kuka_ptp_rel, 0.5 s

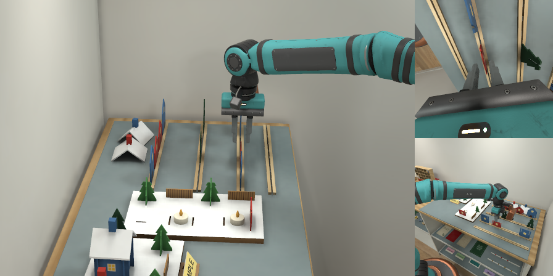R joints 52 3 101 0 76 54, 448 -487 93, 0 1 -100, 96 -26 0, 24. Base. Camera 916 1109 893, -21 -88 -44, -98 22 2

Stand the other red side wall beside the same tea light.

PTP_REL {A1 0.01, A2 0.25, A3 1.10, A4 0.00, A5 -1.34, A6 -0.02}
